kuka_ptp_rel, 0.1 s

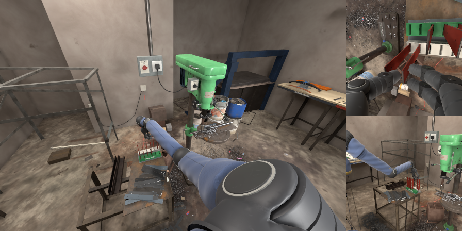R joints 40 25 -9 55 -23 -88 -47, 961 -620 228, 6 -40 -91, 48 81 -33, 13, tips 0 -18 176, 15 18 178, -15 17 179. Torso joints 827. Base. Head -45 32. Camera 122 -71 1084, 60 -60 -53, -71 -71 0

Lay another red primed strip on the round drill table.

PTP_REL {A1 0.07, A2 0.00, A3 -0.51, A4 -0.76, A5 0.25, A6 0.76, A7 0.14}
GRIP(13.7)
